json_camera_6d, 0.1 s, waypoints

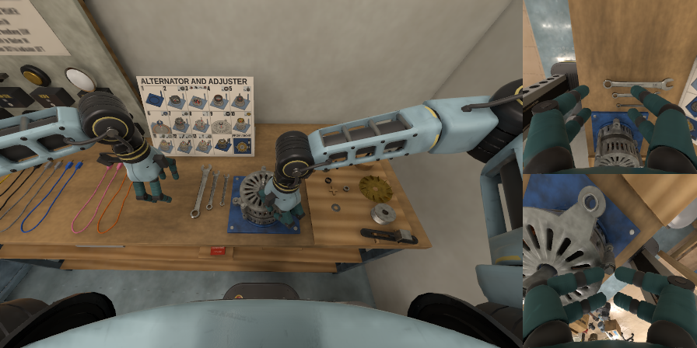R 45 104 501, -6 62 78, 64 62 -45, 10, tips 19 -13 108, 19 13 109, -19 12 108, -19 -12 108. L -258 34 484, 0 58 82, 1 -82 58, 55, tips 19 35 132, 19 -36 131, -19 -35 131, -19 35 131. Base. Head 0 54. Camera 578, 0 -58 -81
{"right": {"position": [0.045, 0.104, 0.501], "rotation": [0.765, -0.472, 0.439, 0.641, 0.623, -0.447], "gripper": 0.010, "thumb": [0.019, -0.013, 0.108], "index": [0.019, 0.013, 0.109], "middle": [-0.019, 0.012, 0.108], "ring": [-0.019, -0.012, 0.108]}, "left": {"position": [-0.258, 0.034, 0.484], "rotation": [-1.000, -0.004, 0.003, 0.005, -0.818, 0.576], "gripper": 0.055, "thumb": [0.019, 0.035, 0.132], "index": [0.019, -0.036, 0.131], "middle": [-0.019, -0.035, 0.131], "ring": [-0.019, 0.035, 0.131]}, "base": [0.000, 0.000, 0.000], "head": [0.001, 0.950]}

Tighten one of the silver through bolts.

{"right": {"position": [0.051, 0.108, 0.497], "rotation": [0.464, -0.670, 0.580, 0.885, 0.376, -0.273], "gripper": 0.010, "thumb": [0.019, -0.013, 0.109], "index": [0.019, 0.013, 0.109], "middle": [-0.019, 0.013, 0.107], "ring": [-0.019, -0.012, 0.108]}, "left": {"position": [-0.258, 0.033, 0.485], "rotation": [-1.000, -0.001, 0.006, 0.005, -0.815, 0.579], "gripper": 0.055, "thumb": [0.019, 0.036, 0.131], "index": [0.019, -0.035, 0.131], "middle": [-0.019, -0.034, 0.131], "ring": [-0.019, 0.034, 0.131]}, "base": [0.000, 0.000, 0.000], "head": [0.000, 0.950]}
